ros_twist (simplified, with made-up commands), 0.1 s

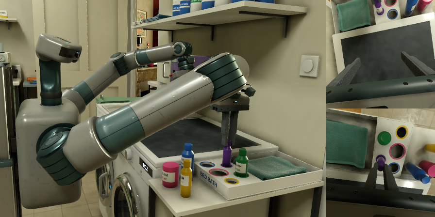R 642 -128 134, 0 0 -100, -100 -1 0, 18. L 640 120 216, 14 -30 -94, -99 -1 -15, 128. Base. Camera 23 -977 452, 38 90 -19, 92 -39 3

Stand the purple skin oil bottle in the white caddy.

right_twist: {linear: {x: 0.002, y: 0.000, z: -0.078}, angular: {x: 0.00, y: 0.00, z: 0.00}}
right_gripper: {position: 0.012}
left_twist: {linear: {x: 0.000, y: 0.000, z: 0.000}, angular: {x: 0.00, y: 0.00, z: 0.00}}
left_gripper: {position: 0.128}
cmd_vel: {linear: {x: 0.000, y: 0.000}, angular: {z: 0.00}}
